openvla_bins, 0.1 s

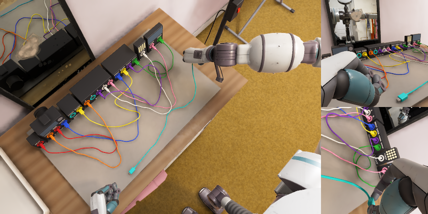R 158 -233 1110, 11 -15 98, -98 -17 8, 2, tips 22 43 152, 25 75 154, 9 56 78. L -191 343 957, 30 -21 93, 53 85 3, 0, tips 47 -78 126, 29 -54 82, 8 -50 80. Base. Camera 1095, 0 -31 -95

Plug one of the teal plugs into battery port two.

110 133 123 125 121 114 0 128 128 129 128 128 128 128 128 128 128 128 128 128 128 128 0 128 128 128 128 128 128 128 128 128 128 128 128
